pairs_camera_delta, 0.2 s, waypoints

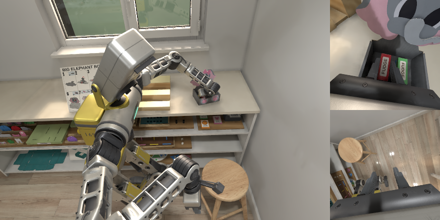R 111 315 699, 26 73 63, -11 67 -73, 46. L 258 -112 1416, -14 9 99, 96 -21 16, 29. Base. Camera 923, -5 -74 -67

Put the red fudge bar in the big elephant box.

R: position x=+0 y=+0 z=+0 | L: position x=+0 y=+4 z=+4 rotation rx=-0.1 ry=+0.1 rz=+0.0 grip=-4
